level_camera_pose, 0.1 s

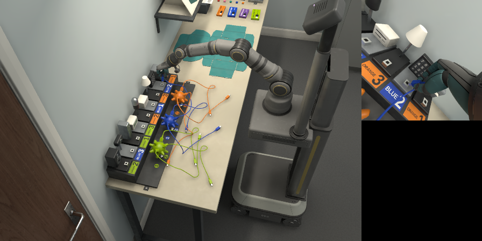R -190 1358 1446, -7 100 -1, -97 -7 21, 1, tips 12 29 105, 13 49 105, 6 37 55. Base. Camera 1491, -5 77 64, 100 7 0
R452839611493600499403493521001t500500500i500500500m500500500 B500500500

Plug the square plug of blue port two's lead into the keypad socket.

R452839610490599501402490517000t501508498i501492497
